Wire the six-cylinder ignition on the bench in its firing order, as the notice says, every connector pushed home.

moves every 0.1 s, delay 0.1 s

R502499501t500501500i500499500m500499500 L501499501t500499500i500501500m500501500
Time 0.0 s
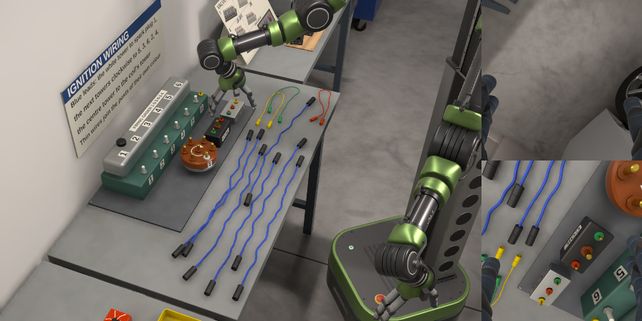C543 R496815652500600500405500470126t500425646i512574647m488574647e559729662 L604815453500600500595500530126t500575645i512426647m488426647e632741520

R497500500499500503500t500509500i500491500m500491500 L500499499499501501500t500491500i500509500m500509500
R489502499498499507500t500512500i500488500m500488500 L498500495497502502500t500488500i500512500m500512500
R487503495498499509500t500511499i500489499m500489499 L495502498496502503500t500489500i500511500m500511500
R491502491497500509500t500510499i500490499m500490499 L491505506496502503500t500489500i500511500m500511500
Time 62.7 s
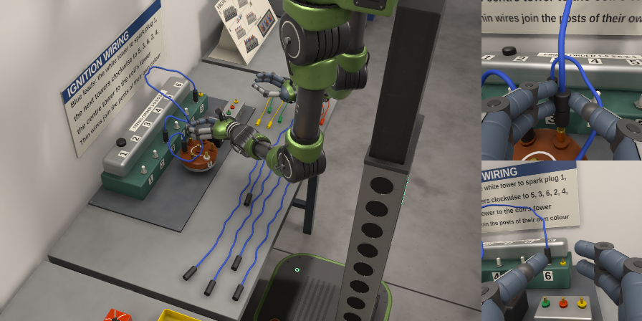C543 R518815688405484525525500597028t500477646i512521646m488522647e584765629 L462819632405517527529510595010t500515645i512487646m488488646e542765532

hold
L502504499
L503507498501500500500
L502509498
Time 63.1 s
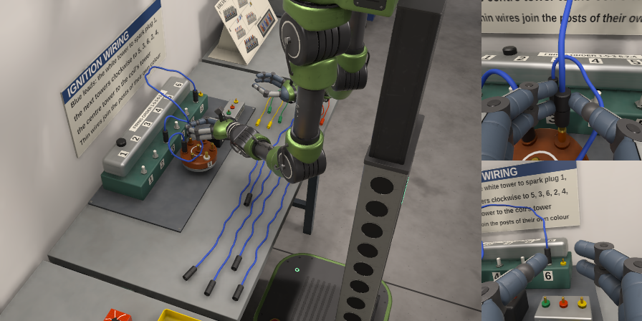C543 R518815688405484525525500597028t500477646i512521646m488522647e584765629 L462820631405517527529510595010t500515645i512487646m488488646e542765532

L502508498
L501507499
L501507499
L501508499
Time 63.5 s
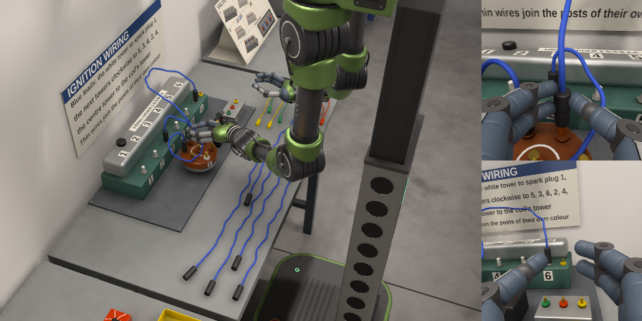C543 R518815688405484525525500597028t500477646i512521646m488522647e584765629 L462822631405517527529509595010t500515645i512487646m488488646e542765534

L501508499
L501510499500499499500
L501512499t500478490m500518492
L501513499t500475487i500519491m500520490
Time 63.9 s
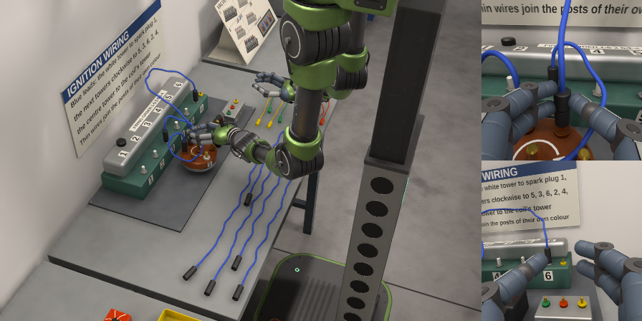C543 R518815688405484525525500597028t500477646i512521646m488522647e584765629 L462825631405517527528509596010t500515645i512487646m488488646e541765535

L501513499t500473485i500522489m500523489
L501515498t500472484i500523489m500524488
L501516498
Lt500473485
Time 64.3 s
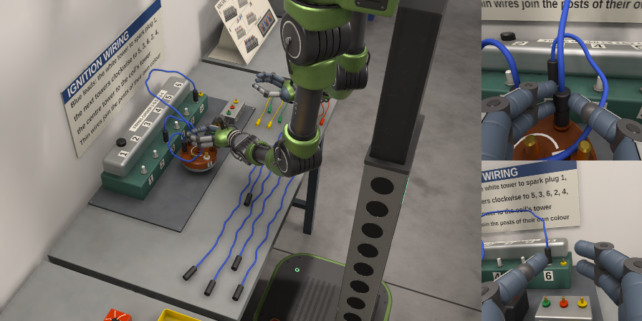C543 R518815688405484525525500597028t500477646i512521646m488522647e584765629 L462827631405516526528508596010t500514644i512487646m488487646e540764538

Lt500472484i500523489m500524489
L501507498
L501504498
L500501498
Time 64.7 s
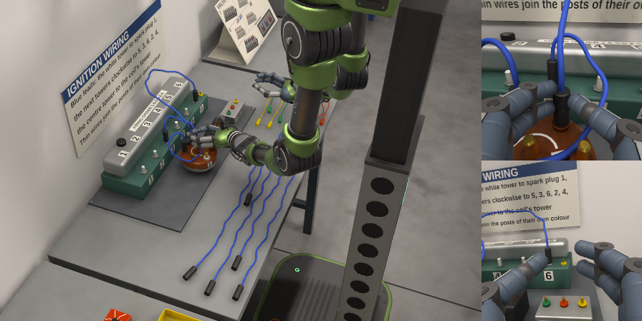C543 R519815688405483525525500597028t500477646i512521646m488522647e584765629 L462828631405516526528508596010t500514644i512487646m488487646e539764539

L500498498
L500497498
hold
hold
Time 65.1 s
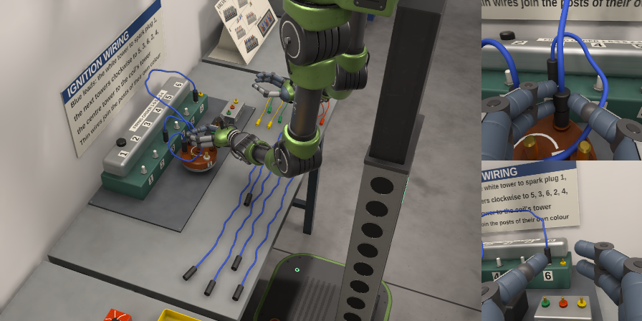C543 R518815688405484525525500597028t500477646i512521646m488522647e584765629 L462827631405518526528509596010t500514644i512487646m488487646e540765537

hold
hold
R499500496501498498500 Lt500485493i500512495m500512495
R497500494502497495500 L501499499t500499500i500501500m500501500
R493501490504494491500 L501499500t500501500i500499500m500499500
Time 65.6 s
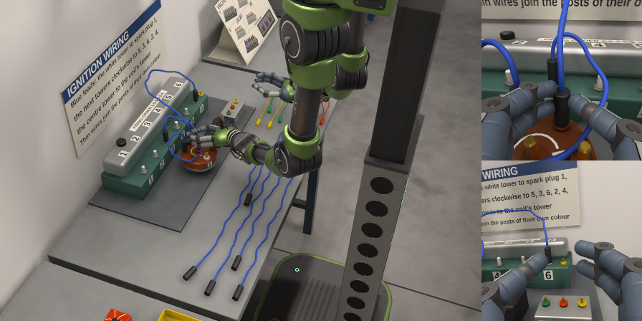C543 R518815688404485524524499597028t500477646i512521646m488522647e584765629 L462827631405518526528509596011t500515644i512487646m488487646e540765537

R490502486506492488500 Lt500502500i500497500m500497500
R488503484507490485500 Lt500503500i500497500m500496500
R488503484508489483500 Lt500506500i500494500m500493500
R490504485509489482500 Lt500506500i500494500
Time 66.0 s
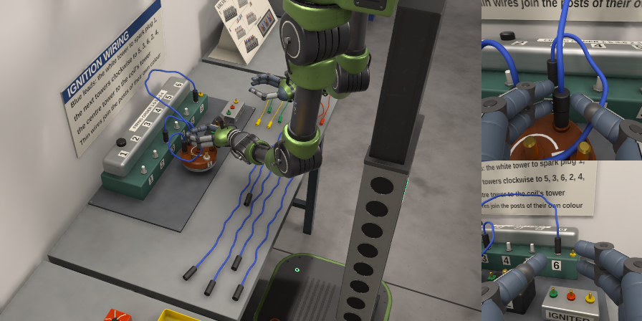C543 R514816683401497515515491598028t500477646i512521646m488522647e585764625 L462827632405518526528509596018t500518645i512483646m488483647e540765537

R491504486510489482500 L501499499
R492504487510488482500 L504494498t500502501
R493504487509488482500 L506488498
R493504488509489481500 L509482497
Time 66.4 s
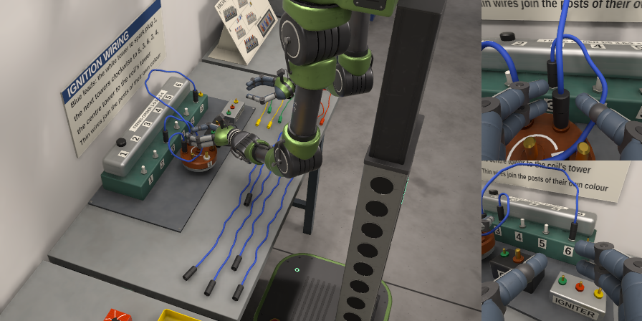C543 R511818679401516503499479598028t500477646i512521646m488522647e587764622 L463826631405518526528509596028t500523645i512478646m488478647e540765537

R494504487509489481500 L512479496
R494504487509489482500 L520479493
R495504485509488482500 L529480491
R496504484509488482500 L539483488
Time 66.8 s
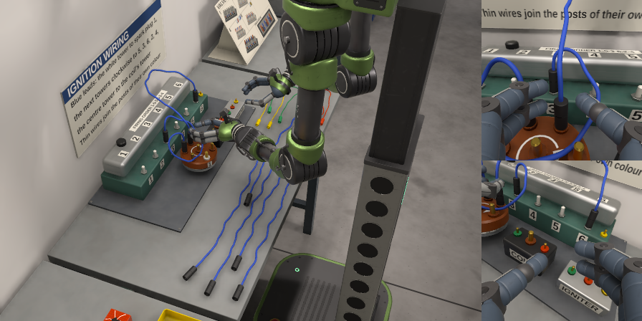C543 R509820675407536493482471594028t500477646i512521646m488522647e589764621 L467820630405518526528509596028t500523646i512478646m488478647e543765531

R497504482510488482500 L546486486
R498504480510489482500 L549489483500501501500
R500503478510489482500 L544492479498503500500
R502502475510489482500 L521496473494507499500
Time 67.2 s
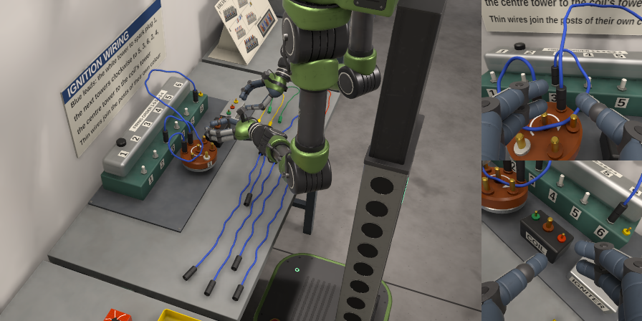C543 R508822669418555487464467587028t500477646i512521646m488522647e591764621 L481816626405518527529509595028t500523646i512478646m488478647e546764521

R504502474511489482500 L496501468490512498500
R506501472511490482500 L481507463486514497500
R508501471511491482500 L479511461484515496500
R512501470512491483500 L483514462482514495500
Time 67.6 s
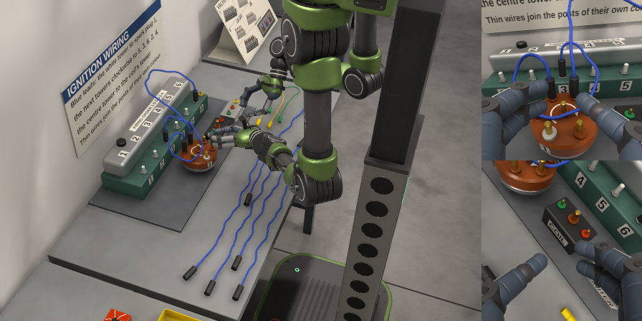C543 R509823660433572485447466578028t500477646i512521646m488522647e595763620 L481817616410524536540518590028t500523646i512478646m488478647e550762509

R514501469513491483500 L487517463481513493500
R518502469513491483500 L489519464480512492500
R520504468513491483500 L489520464479511491500
R522507469513491483500 L488518464479510491500
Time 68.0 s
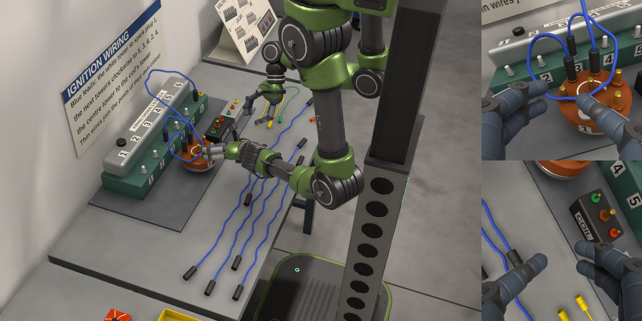C543 R514824650449586491433468567028t500477646i512521646m488522647e602762621 L477822605418538542555532577028t500523646i512478646m488478647e562760507

R522511470514490484500 L487516464479510491500
R522515471514490484500 L486513463479511492500
R523519472514490484500 L485510462479511493500
R523523475514490484500 L485507460479511493500
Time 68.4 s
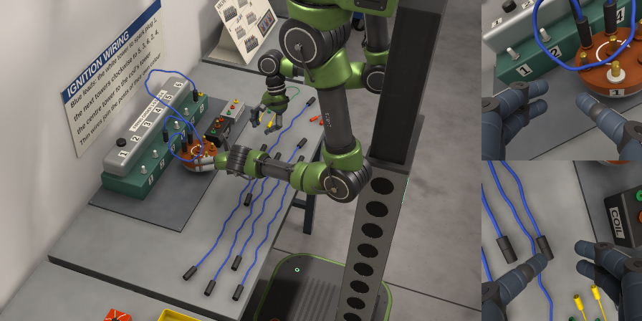C543 R522828641467594501421472555028t500477646i512521646m488522647e608761625 L472827593427555541567543561028t500523646i512478646m488478647e568760513

R522525477514490484500 L485503458479511494500
R520526479514491485500 L486500455479511494500
R519525481513491486500 L488497451478511494500
R516521485511492489500 L490495448478511494500
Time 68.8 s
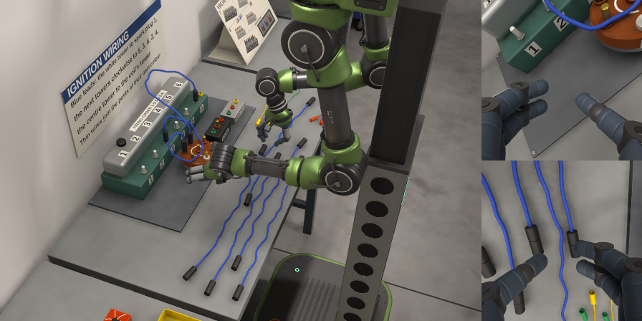C543 R529837634483598514412479542028t500477646i512521646m488522647e608762633 L468829579436568536576550541028t500523646i512478646m488478647e568761520

R512515490508494492500 L493493446478511494500
R508509494505496496500 L497492443478511494500
R504504497 L500491441478511493500
L504492438479510492500
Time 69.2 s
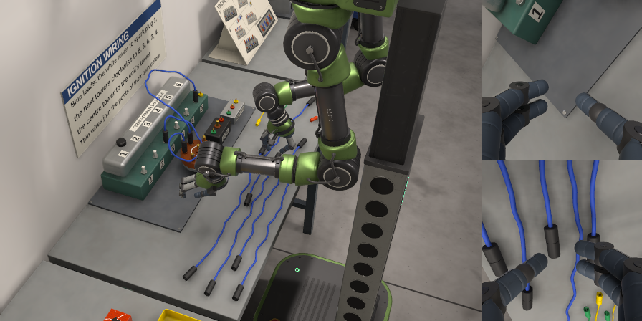C543 R533841631490597522407483534028t500477646i512521646m488522647e605762636 L466827561445579526583552518028t500523646i512478646m488478647e566762526

L507494436479510491500
L510497435479509490500
L512501435479509489500
L514507435480509488500
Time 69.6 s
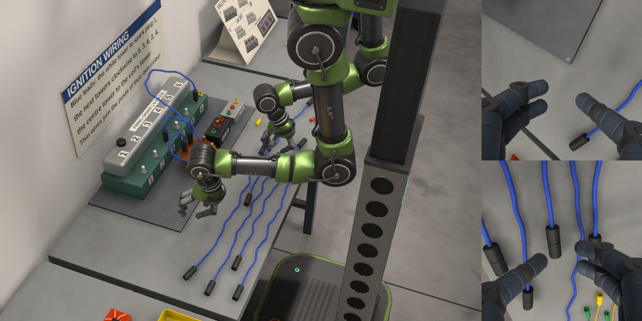C543 R533842631490597522407483533028t500477646i512521646m488522647e605762637 L468826540455589512589545497028t500523646i512478646m488478647e564763529

L517513435481509487500
L518520436482510485500
L519525438484510484500
L520529442486511484500
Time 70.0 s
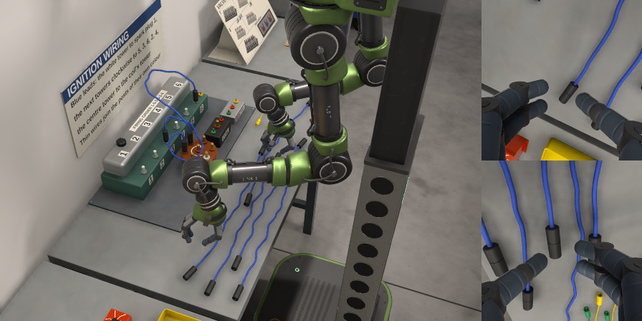C543 R533842631490597522407483533028t500477646i512521646m488522647e605762637 L474831519469595497593530480028t500523646i512478646m488478647e560763532

L521530447488511484500
L518525457490510486500
L514519469493508489500
L509512482496505493500
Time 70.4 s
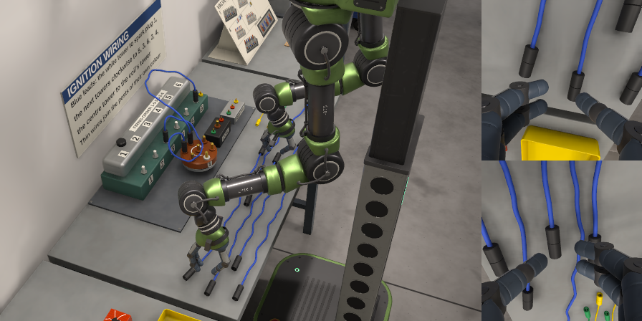C543 R533842630490597522407483533028t500477646i512521646m488522647e605762637 L480839502485598488594510468028t500523646i512478646m488478647e555764533

L505506491
hold
hold
hold
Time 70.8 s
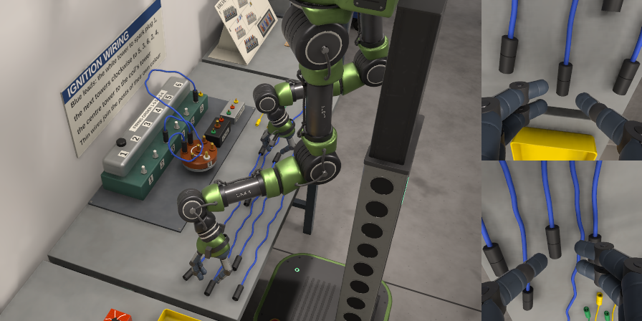C543 R533842631490597522407483533028t500477646i512521646m488522647e605762637 L482842499489598486593505464028t500523646i512478646m488478647e552764533

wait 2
L500500501
R501500500
hold
L501500501
hold
R501500500
hold
R501501500500500499500 L501500500
R500505498499501497500 L502506502500501500500
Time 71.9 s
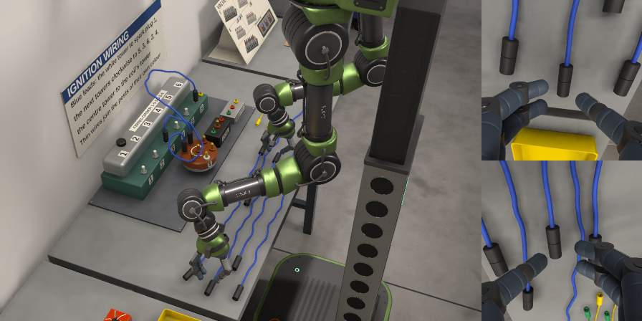C543 R533842631490597522407483533028t500477646i512521646m488522647e605762637 L482842499489598486593505464028t500523646i512478646m488478647e552764533

R499512496498501495500 L504513505
R499519494498501492500 L504520507499502500500
R499524494497501491500 L504524507
R499524496498501493500 L503524504
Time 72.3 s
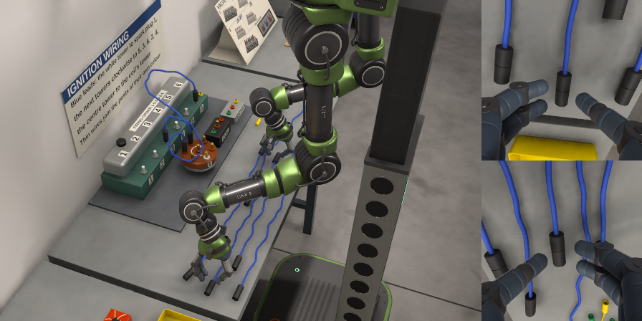C543 R533846629496598520407489535028t500477646i512521646m488522647e601763636 L483846501489598486593505463028t500523646i512478646m488478647e553764533

R499522499498501495500 L502521501
R500515500 L501513500
L501507500
hold
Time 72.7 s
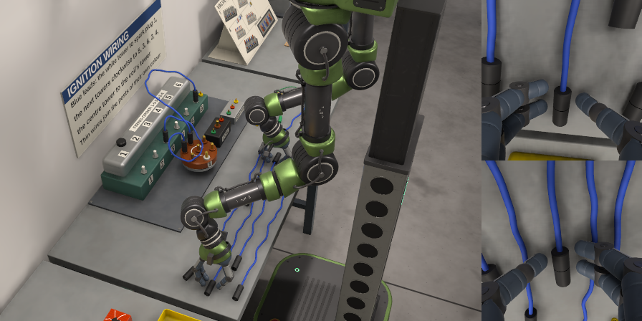C543 R532852629502598518407495536028t500477645i512521646m488522647e594764635 L483852501489598485593505462028t500523646i512478646m488478647e551764533

hold
hold
Rt500502501i500498501m500496500 Lt500497500i500503500m500504500
Rt500504501i500496501m500495500 Lt500495500i500505500m500505500
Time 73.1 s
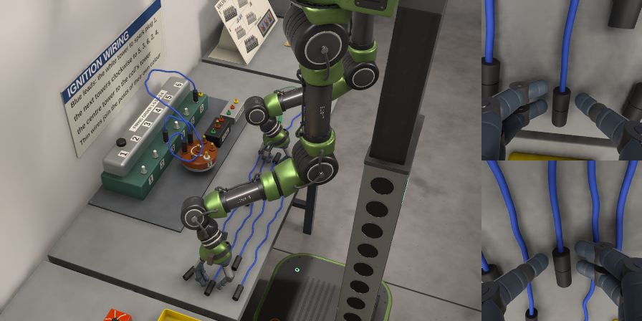C543 R533853629503598518407496536027t500478645i512521646m488522647e594764635 L483853501489598485593505462027t500523645i512478646m488478647e551764532

Rt500504500m500495500 Lm500505500
Rt500506500i500495500m500495500 Lt500495500i500505500m500506500
Rt500506500i500494500m500495500 Lt500495500i500505500m500505500
R502502500t500505500m500495500 Lm500506500
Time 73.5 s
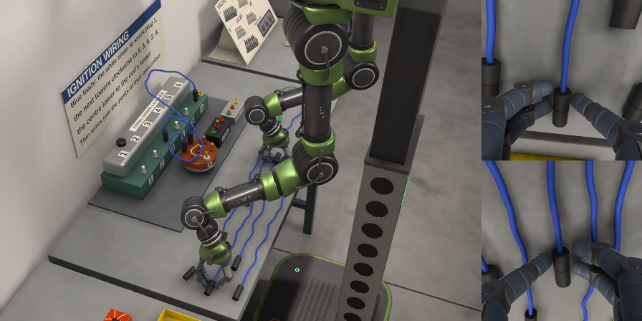C543 R532852629502598518407495536018t500482646i512519647m488516647e594764635 L483853501489598485593505462017t500517645i512482646m488484647e551764532

Rt500501500i500494500m500499500 Lt500501500i500505500m500501499
Ri500494500 Li500505500m500500499
Rt500505498i500496499m500495498 Lt500490496i500507497m500509496
Rt500517492i500488495m500486494 Lt500478490i500514494m500518493
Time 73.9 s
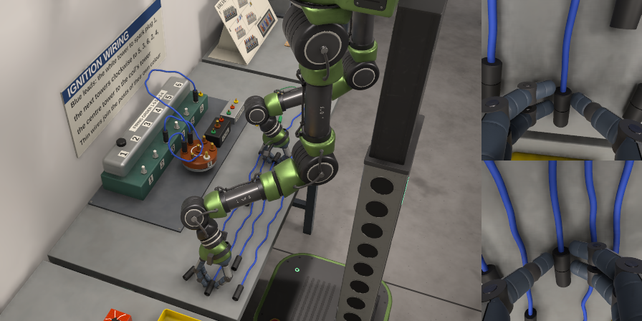C543 R532852629502598518407495536015t500483646i512516647m488515647e594764635 L483852501489598485593505462015t500518645i512485647m488485647e551764532

Rt500527486i500480491m500478490 Lt500469482i500522489m500525488
Rt500530483i500476489m500475488 Lt500471484
Rt500528484 Lm500525488
Ri500476489 Lt500473486
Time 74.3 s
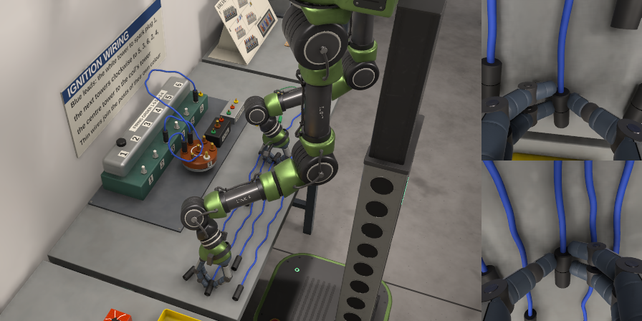C543 R532853629502598518407495536010t500487644i512515646m488514646e594764635 L483853501489598485593505462010t500513644i512486646m488487646e551764532

R502501500t500527485m500474488 L502500500
R502495499501500501500 L502493501
R502487498502499504500 L502485502500500500500
R500478498501500508500t500525487i500477490m500476489 L498473507503499503500t500478489i500518492m500522490
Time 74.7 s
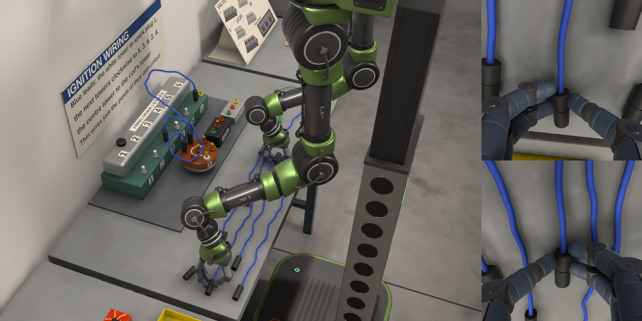C543 R532852628501598519407494536010t500487644i512515646m488514647e594764635 L483852501489598485593505462010t500513644i512486646m488487646e551764533

R498472498499502511500t500520490i500482492m500480491 L495464513507498506500t500482492i500515494m500519492
R494470499495505514500t500519491i500483493m500481492 L490459520511496509500
R491471501492508516500 L486457526515495512500
R489472502490510517500 L483459530518495513500
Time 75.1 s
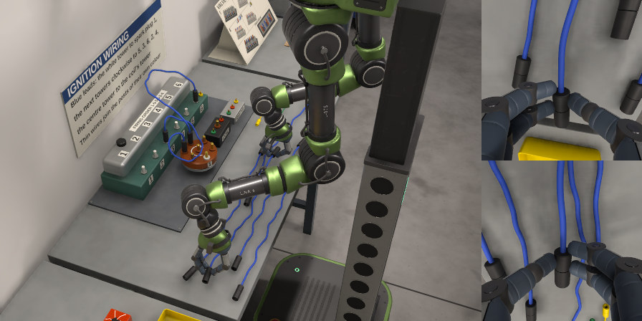C543 R531844628490598517409484539010t500487644i512515646m488514647e602763636 L481841506483598492593514466011t500514644i512486646m488487646e555764533

R488472502489510518500 L483461532520496513500t500480490i500517493m500520491
R487472502489510518500 L484467534521496512500t500477488i500519491m500522490
R487473502489510518500 L485472535521496511500i500519492
R487474502489510518500 L486479536522495509500t500480490i500516493m500520491
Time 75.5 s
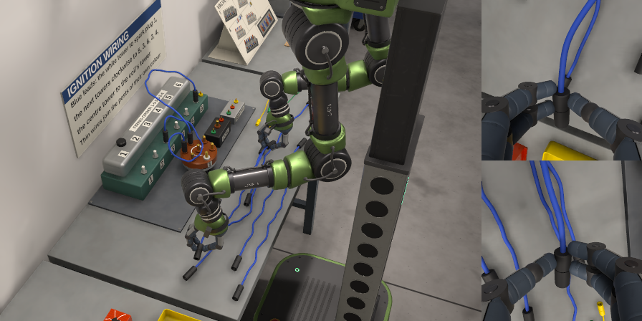C543 R526835628472596507418473551010t500487644i512515646m488514647e611761634 L475829517469594512591533476010t500514644i512486646m488487646e559763535

R487476501489510518500 L488485535523495508500t500481492m500519492
R487478501489510519500 L489491534524495506500
R486481501489510519500 L491495533524494504500t500478489i500518492m500521490
R487484501489510518500 L492498532524494502500t500478489
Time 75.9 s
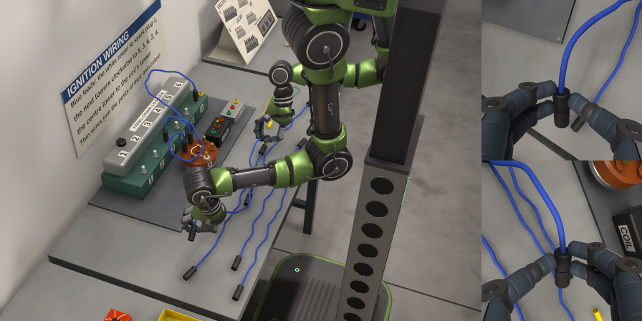C543 R521827629454589500431465563010t500487644i512515646m488514647e619758630 L470824529460586533589545491011t500514644i512486646m488487646e560763535

R486486501489511518500 L494499531524494501500t500481491i500515494m500519492
R487489501489511518500 L496499530524494500500
R487491501488511518500 L498498528524494499500
R487492501489511518500 L499497527524494499500
